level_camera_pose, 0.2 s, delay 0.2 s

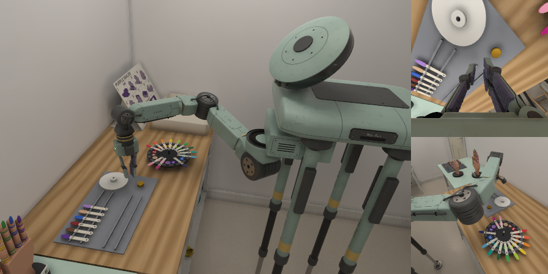R -258 755 985, 6 99 -9, 85 -1 52, 17. Base. Camera 853, 3 50 87, 100 -7 0
R436689496506599491585499552017 B500500500

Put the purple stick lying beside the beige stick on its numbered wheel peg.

R417692473512599495535500594017
